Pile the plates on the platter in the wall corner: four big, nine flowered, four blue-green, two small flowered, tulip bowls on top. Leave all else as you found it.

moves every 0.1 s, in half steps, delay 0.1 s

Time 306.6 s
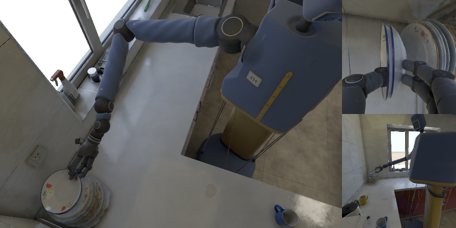C560 R381750308452543424523590537007t500485676i515513677m485514677e436681480

R496536488508502496500
R504518498516500490500t500526485
R506504502524500484500
R506504502530500482500
R504504500532500480500t500524487i500481492
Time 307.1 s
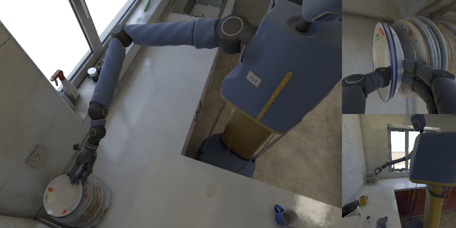C560 R380757306456558431531581549006t500486674i515514678m485514678e434681474

R502504500532502478500m500481492e478470432
R502502502528502482500i500480491
R502500502522500488500t500522489i500479491m500480491
R504500504514500494500t500521489i500478490m500479490
Rt500520490m500478490
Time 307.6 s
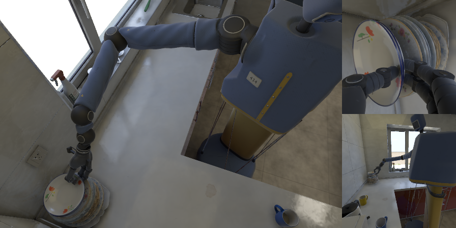C560 R380759307466578447542563566004t500489673i515515679m485516679e430675460

Ri500477489
hold
hold
Rt500519490
hold
Rt500519491m500477489
hold
hold
hold
Ri500476489
Rt500518491
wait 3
R504492498t500516493i500480491m500480491
R506490498t500507498i500491497m500491497
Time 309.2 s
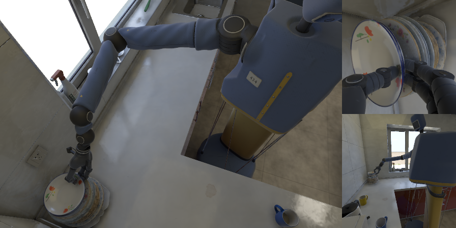C560 R380759307466579448542562566004t500489673i515515679m485516679e430674459

R506490500t500499500i500501500m500501500
R506490504t500498500i500502500m500502500
R508490510t500497499i500503499m500503499
R512488514t500497499i500502499m500502499
R514488518t500488502i500510499m500510499
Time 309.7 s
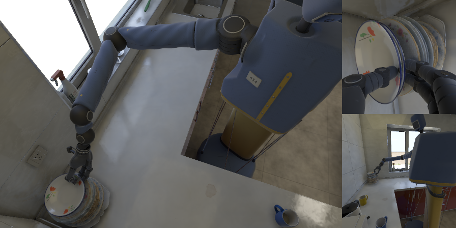C560 R381758308466579449542562566012t500486673i515520679m485520679e430673461

R516488522t500479503i500520498m500518499
R520476530i500515499m500515499
R524460536i500508500m500508500
R534442544498502500500t500495501i500501500
R546432552498506500500
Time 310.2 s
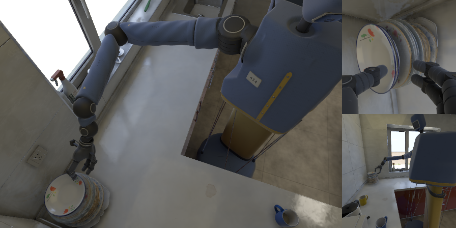C560 R386751316466579448542562566049t500465676i515536678m485536678e432670470

R562436558496514502500
R578448560494522506500
R586460562492528506500
R586462562492530506500e512482542
R586460564494528508500
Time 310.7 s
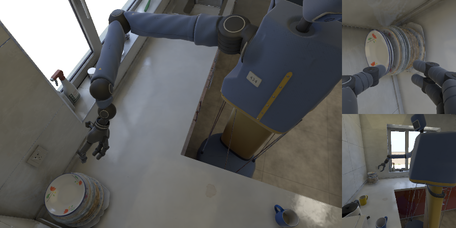C560 R404737332454574451551567553050t500463677i515536678m485536678e436665485

R586460562494528508500
R578466556496526506500
R566470548496524506500
R548478532498518506500e486484470
R530486518500510504500e492482476
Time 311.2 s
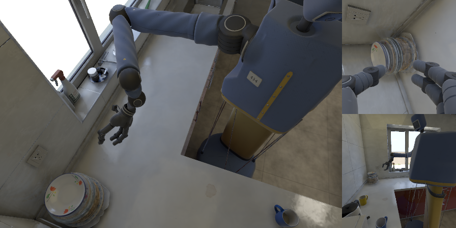C560 R423728348439567459557574537050t500463677i515536678m485536678e435661483

R514492508502506502500e496488484
hold
R504496500
hold
hold
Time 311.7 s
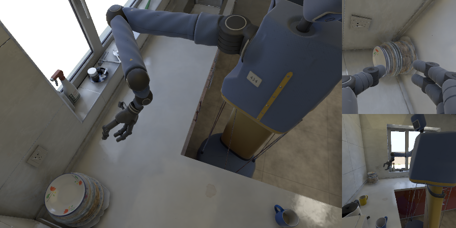C560 R425727350437567461557574535050t500463677i515536678m485536678e433660480

hold
R506496498
R508496496
hold
hold
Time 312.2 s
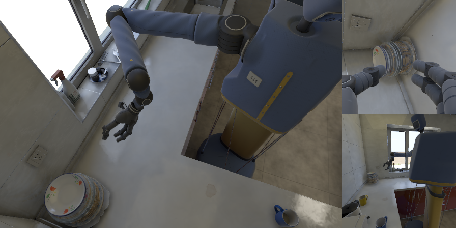C560 R426727349437567461557574535050t500463677i515536678m485536678e433660479

hold
hold
hold
hold
hold
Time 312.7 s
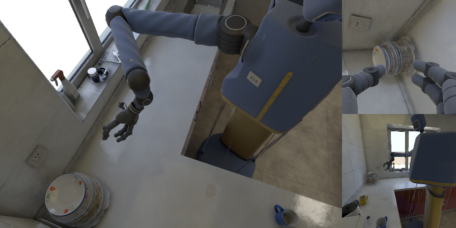C560 R426727349437567461557574535050t500463677i515536678m485536678e433660479

hold
hold
hold
hold
hold
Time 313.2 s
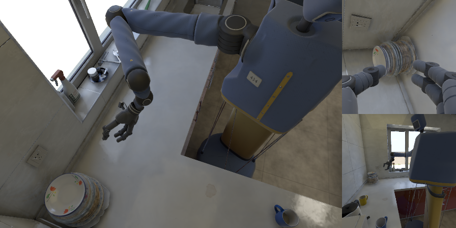C560 R426727349437567461557574535050t500463677i515536678m485536678e433660479

done
